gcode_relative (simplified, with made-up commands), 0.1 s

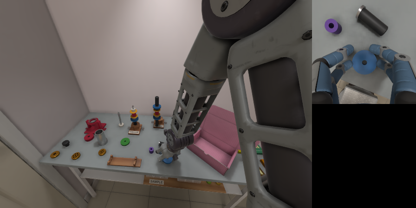R 673 172 816, 32 15 -94, 41 -91 0, 29, tips 19 -27 146, 18 18 145, -18 34 147, -18 -33 147. Base. Camera 317 198 1359, 85 8 -52, 9 -100 0

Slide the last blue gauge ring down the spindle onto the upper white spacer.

G91 G1 X9.8 Y10.9 Z14.2 A0.0 B-0.5 C1.0 S28.3
